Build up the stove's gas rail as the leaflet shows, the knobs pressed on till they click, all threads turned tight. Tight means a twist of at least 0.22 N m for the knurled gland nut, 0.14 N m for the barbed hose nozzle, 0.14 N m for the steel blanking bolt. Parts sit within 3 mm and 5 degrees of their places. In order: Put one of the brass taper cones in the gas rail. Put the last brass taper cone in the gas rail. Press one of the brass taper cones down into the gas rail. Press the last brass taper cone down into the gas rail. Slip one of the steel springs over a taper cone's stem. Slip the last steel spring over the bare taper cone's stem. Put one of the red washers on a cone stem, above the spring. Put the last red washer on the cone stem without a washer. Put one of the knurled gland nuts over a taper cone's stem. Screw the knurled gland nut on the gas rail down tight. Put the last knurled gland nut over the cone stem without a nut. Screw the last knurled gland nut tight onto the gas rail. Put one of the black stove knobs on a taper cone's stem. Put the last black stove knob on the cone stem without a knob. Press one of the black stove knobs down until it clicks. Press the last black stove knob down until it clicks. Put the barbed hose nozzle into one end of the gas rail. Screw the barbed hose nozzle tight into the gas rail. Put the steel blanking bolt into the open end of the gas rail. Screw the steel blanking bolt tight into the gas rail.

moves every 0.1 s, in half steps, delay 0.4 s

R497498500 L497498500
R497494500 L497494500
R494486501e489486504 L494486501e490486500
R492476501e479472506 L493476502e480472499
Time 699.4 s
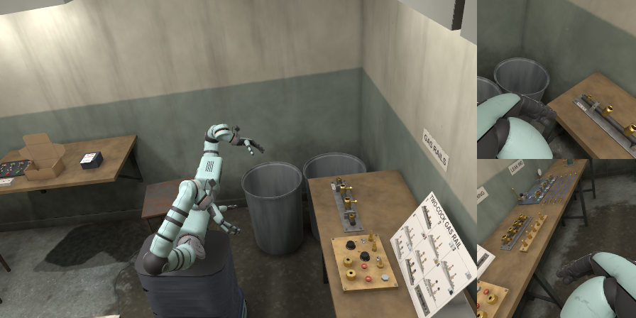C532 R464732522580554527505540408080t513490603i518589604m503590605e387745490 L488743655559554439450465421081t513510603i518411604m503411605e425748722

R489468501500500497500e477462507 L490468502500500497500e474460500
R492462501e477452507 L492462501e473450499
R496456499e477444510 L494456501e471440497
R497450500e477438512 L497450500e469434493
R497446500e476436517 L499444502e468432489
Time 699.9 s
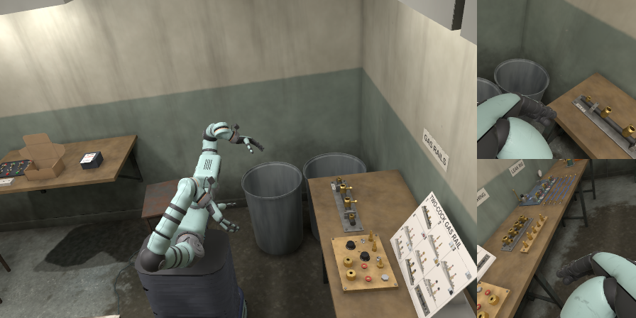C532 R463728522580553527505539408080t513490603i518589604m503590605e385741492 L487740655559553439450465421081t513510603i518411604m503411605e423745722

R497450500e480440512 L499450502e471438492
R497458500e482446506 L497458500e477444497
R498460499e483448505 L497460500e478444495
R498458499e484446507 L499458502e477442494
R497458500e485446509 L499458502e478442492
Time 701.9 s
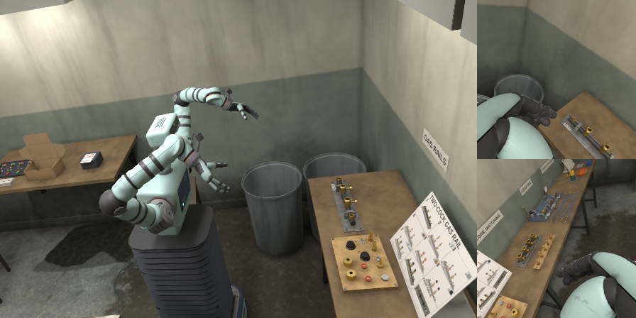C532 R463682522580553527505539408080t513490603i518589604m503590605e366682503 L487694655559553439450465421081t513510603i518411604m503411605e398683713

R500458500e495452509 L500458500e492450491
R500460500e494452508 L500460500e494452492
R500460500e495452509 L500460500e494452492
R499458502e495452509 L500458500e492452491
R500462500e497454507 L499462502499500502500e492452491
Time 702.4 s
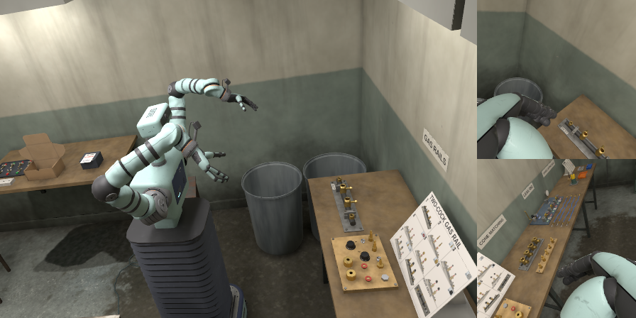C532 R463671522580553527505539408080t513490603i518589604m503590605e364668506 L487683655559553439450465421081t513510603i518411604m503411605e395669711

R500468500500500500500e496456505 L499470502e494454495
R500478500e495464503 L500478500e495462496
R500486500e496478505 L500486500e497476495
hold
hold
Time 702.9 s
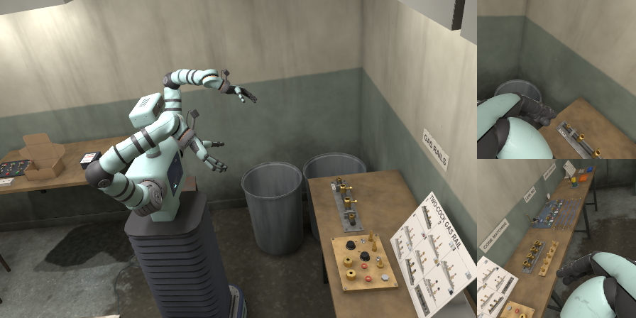C532 R464661522580553527505539408080t513490603i518589604m503590605e362655508 L488673655559553439450464421081t513510603i518411604m503411605e393655708

hold
hold
hold
hold
Ri499500500m500493500
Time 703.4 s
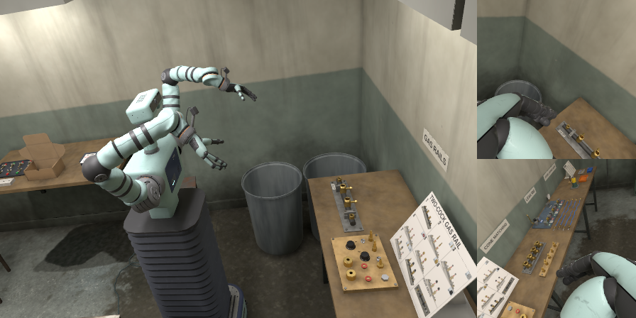C532 R464659522580553527505539408080t513490603i518589604m503590605e361650509 L488671655559553439450464421081t513510603i518411604m503411605e392650708

Ri497500500m500474495
Ri496500500m501455478
Ri496500500m502456461
Rm501473463
Rm500491481
Rm501498492
Rm500500497
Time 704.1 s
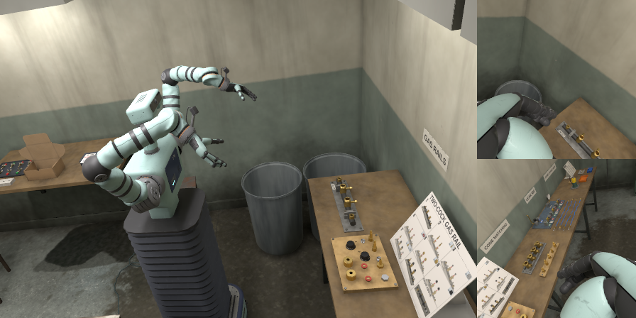C532 R464659522580553527505539408074t513490603i515589604m504563600e361650509 L488671655559553439450464421081t513510603i518411604m503411605e392650707

hold
R501500498502500501500
R508504496506496499500
R516512493508494496500
R523520488514492496500
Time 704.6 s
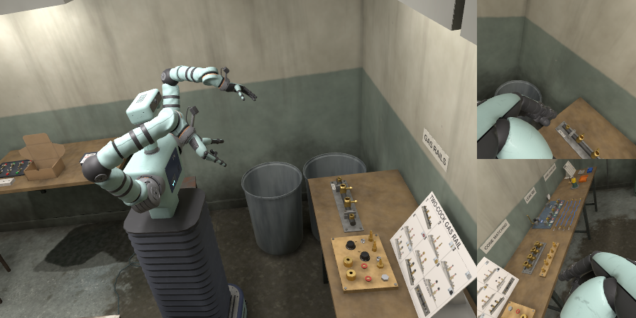C532 R464659522580553527505539408060t513489603i513588604m505537563e361650509 L488671655559553439450464421081t513510603i518411604m503411605e392650707

R528528484519488492500e513524462
R535536482524486489500e514534455
R539544483531486487500e520544444
R544550484538484485500e522558438
R544554484545484483500e522568435
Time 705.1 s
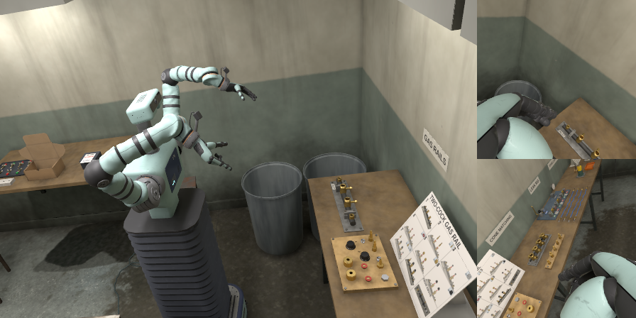C532 R468663520580549536511547412060t513489603i513588604m505537563e364652504 L488671655559553439450464421081t513510603i518411604m503411605e392650708

R543562486552486480500e521584432
R540564486559488475500e520598434
R535566485565492473500
R527566483574496472500e513626446
R518566478578502471500e505638455
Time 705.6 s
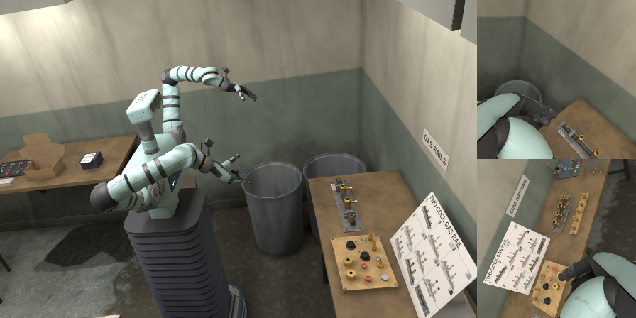C532 R480676517578520560530572437060t513489603i513588604m505537563e369666489 L488671655559553439450464421081t513510603i518411604m503411605e392650708

R510568469583508467500e497650469
R497570462589514467500e490654487
R484578451593522468500e482662506
R467586442596528467500e473666527
R451596437596536467500e464660548
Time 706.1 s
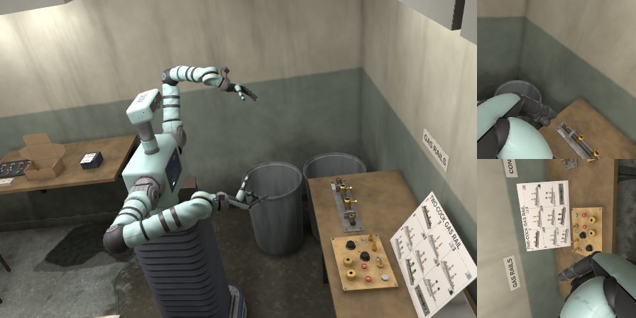C532 R488693511573458554553585494060t513489603i513588604m505537563e373697474 L488670655559553439450464421081t513510603i518411604m503411605e392650708

R434610436596544467500e457654568
R415622436598552471500e452646590
R401628441606554468500e454634607
R395628443622552458500e464618620
R404616450632542439500e483596620
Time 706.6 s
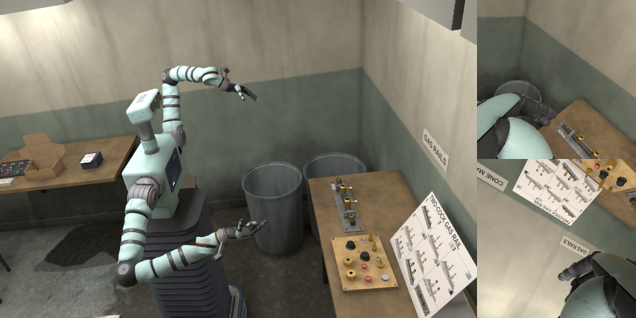C532 R480717492557421476580546539060t513489603i513588604m505537563e367741477 L488671655559553439450464421081t513510603i518411604m503411605e392650708

R428598462626534422500e501570604
R450582472612528413500e516552585
R467568481599526410500e522540572
R477558487587528409500e525532564
R482550493579530409500e526526557
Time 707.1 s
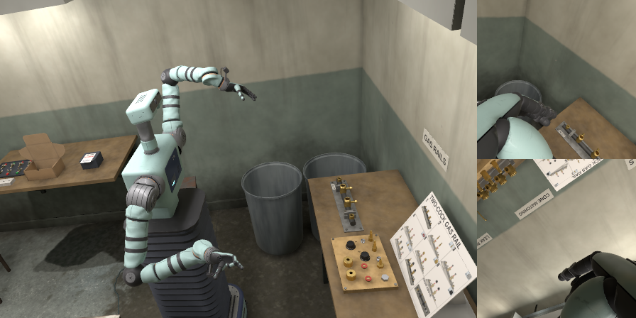C532 R453754474507488401596473510060t513489603i513588604m505537563e355774506 L487670655559553439450464421081t513510603i518411604m503411605e392650707

R483548499571534413500e523520555
R483544505563536420500e524518553
R485540509555538426500e522514549
R485538509550538432500e520512545
R487534510544538440500e520508542
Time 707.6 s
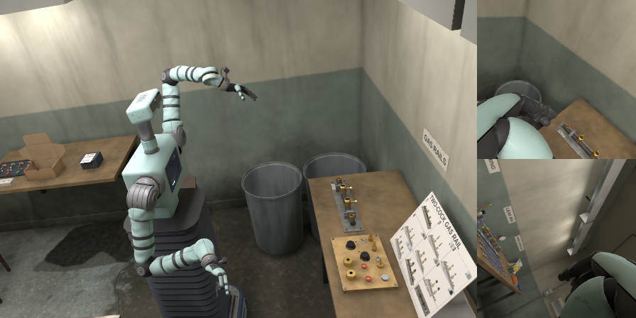C532 R445775471510567426541430442060t513489603i513588604m505537563e360785526 L488671655559553439450464421081t513510603i518411604m503411605e392650707

R488530511537538448500e518506538
R488528511532534454500e516504534
R490524512527530460500e512504530
R491520511524528468500e511502524
R492514509519522477500e510500519 L498496499
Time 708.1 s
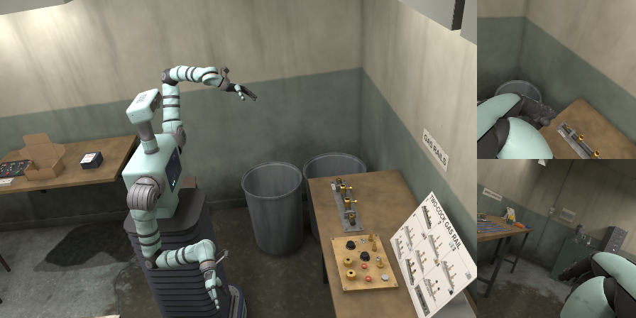C532 R442787474539580455475462411060t513489603i513588604m505537563e365788539 L488671655559553439450464421081t513510603i518411604m503411605e392650707

R494510508514516483500e507500516
R495506503509512489500e504500511
R497502500504506495500
R499500502501502498500
hold
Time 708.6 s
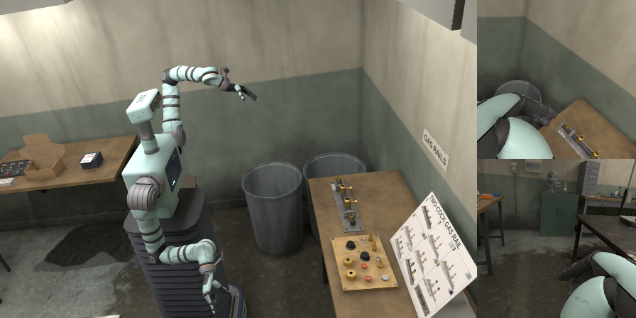C532 R440793478553575461446495416060t513489603i513588604m505537563e368789546 L488670655559553439450464421081t513510603i518411604m503411605e392650707

hold
R498496499
hold
R498496499
R498494499
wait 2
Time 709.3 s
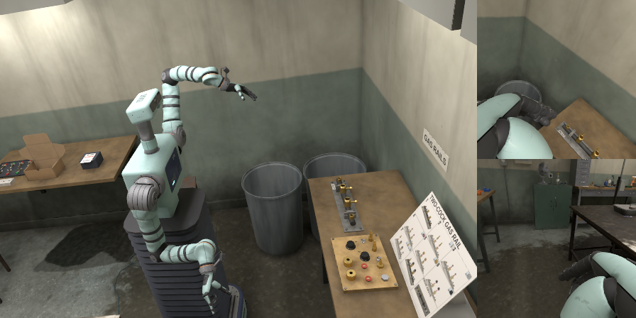C532 R440794478554574461442500419060t513489603i513588604m505537563e369789548 L488670655559553439450464421081t513510603i518411604m503411605e392649707

hold
B502501501
B508505504
R500498500 B516509508
B524514511
B530518515
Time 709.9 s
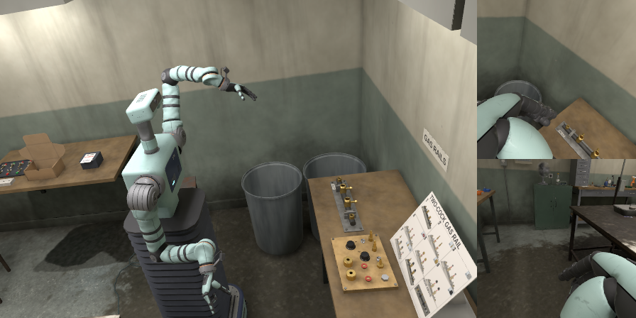C532 R439793478554574461442500419060t513489603i513588604m505537563e369789548 L488670655559553439450464421081t513510603i518411604m503411605e392649707

B536521518
B542525521
B547528523
B551531525
B555533527
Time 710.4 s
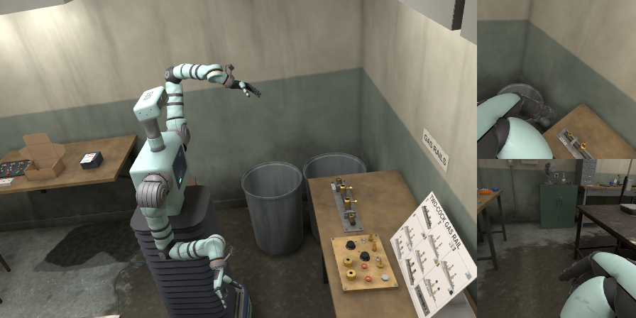C532 R454793484556574463445500417060t513489603i513588604m505537563e382789553 L495670663561553441453465419081t513510603i518411604m503411605e399649713

B557534528
B559535529
B559536529
B559535529
B557534528
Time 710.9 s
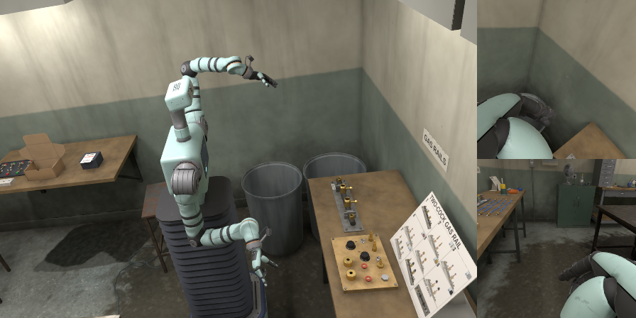C532 R493793506559574468453500412060t513489603i513588604m505537563e414789567 L518670687566553447460465415081t513510603i518411604m503411605e417649728

B555533527
B552532526
B547529524
B543526521
B537522518
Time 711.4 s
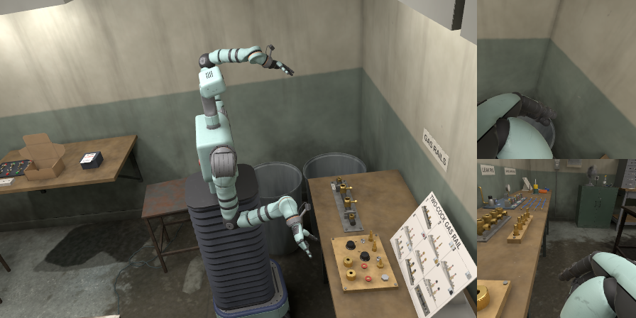C532 R538793537562575475463500407060t513489603i513588604m505537563e452789588 L544671720571553454470464412081t513510603i518411604m503411605e437649748

B531518515
B524514512
B518510509
B510505505
hold
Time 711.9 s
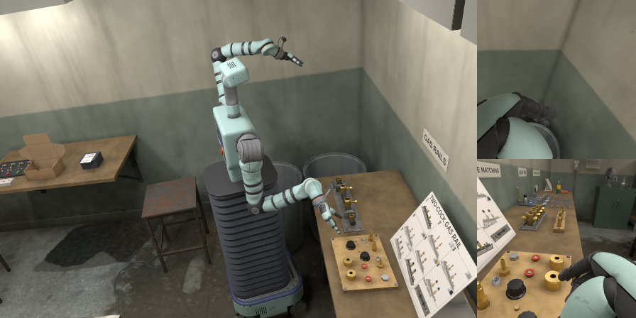C532 R570793564564574480471500404060t513489603i513588604m505537563e480789608 L560671748575553461478464409081t513510603i518411604m503411605e451650767

hold
hold
hold
hold
hold
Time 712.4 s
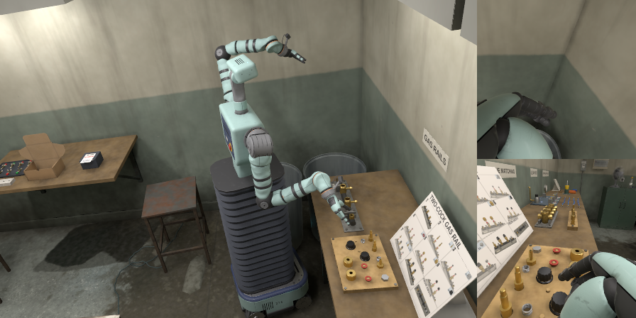C532 R580793574564574482474500404060t513489603i513588604m505537563e489789615 L564671757576553463480464409081t513510603i518411604m503411605e455650772

hold
hold
hold
R502496488500492497500t500501501i500498501e489498466
R510494478499482494500t500507501i500493501e478494428
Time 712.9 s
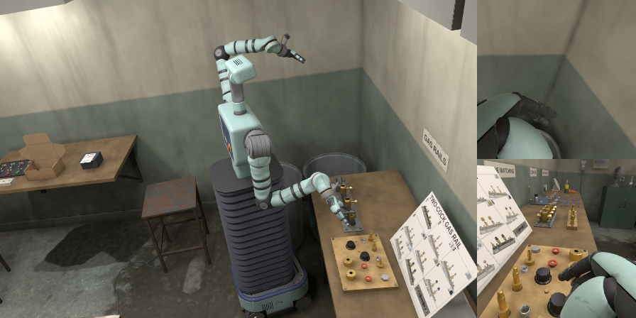C532 R579793573564574482474500404060t513489603i513588604m505537563e489789615 L564671756576553463480464409081t513510603i518411604m503411605e456649772

R518500465499472492500t500511501i500488501e469484402
R523506459499468492500t500512501i500488500e465476397
R524512455500466490500i500489500
R527518455500464490500t500507499i500489500
R527524460500466490500t500504498i500488500
